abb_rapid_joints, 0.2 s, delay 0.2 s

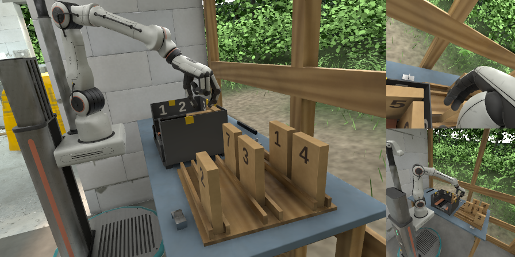R joints 35 -4 118 -2 32 -16, 525 -284 267, 3 0 -100, 85 -52 2, 43, tips 21 34 176, 33 98 178, 9 99 178, -14 57 94, -31 56 84. Torso joints 470. Base. Camera 272 -1166 475, 21 92 -32, 96 -26 -11
MoveAbsJ [35.0,-4.0,118.1,-1.8,32.1,-16.2], vmax, fine, tool0;
g_MoveTo 43.0;
Set_thumb [21.3,34.3,176.1];
Set_index [33.2,98.4,178.1];
Set_middle [9.2,98.8,178.0];
Set_ring [-13.9,56.7,93.7];
Set_little [-30.6,55.7,84.3];
Set_torso [470.4];
Set_base [0.0,0.0,0.0];

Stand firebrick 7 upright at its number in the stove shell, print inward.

MoveAbsJ [43.6,6.0,109.9,27.5,34.2,-59.5], vmax, fine, tool0;
Set_thumb [21.5,34.9,176.1];
Set_index [33.2,97.9,178.1];
Set_middle [9.2,98.2,177.9];
Set_little [-30.4,55.6,84.5];
